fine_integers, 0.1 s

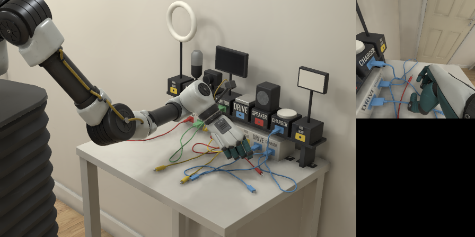R 424 -591 45, 36 -29 -89, -62 -78 0, 19, tips 17 23 106, 17 71 108, 6 43 74, -10 40 66, -22 39 59. Base. Camera -978 -1025 809, 83 38 -41, 42 -91 1
42437,-59121,4516,27477,-9591,6731,1890,1661,2312,10632,1688,7069,10764,647,4334,7386,-959,4007,6573,-2165,3923,5910,0,0,0

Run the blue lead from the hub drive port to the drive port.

40525,-59846,4608,26378,-11719,6249,1924,1653,2293,10632,1625,7102,10753,647,4336,7397,-965,4024,6539,-2150,3924,5916,3,-3,-1
